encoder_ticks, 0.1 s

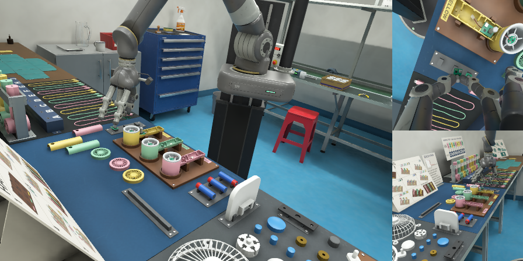R joints 41 37 -33 118 25 40 -98, 233 -439 79, 0 0 -100, 98 -18 1, 4, tips 0 -14 175, 30 111 168, 0 13 177, -30 112 167. Torso joints 810. Base. Camera 1206 -52 502, -90 -10 -42, -16 98 12
2512,2473,1677,3390,2338,2501,932,4,0,-14,175,30,111,168,0,13,177,-30,112,167,810,0,0,2048

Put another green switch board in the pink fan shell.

2465,2428,1668,3413,2282,2515,927,0,0,-2,169,30,109,170,0,-7,168,-30,104,172,810,0,0,2048
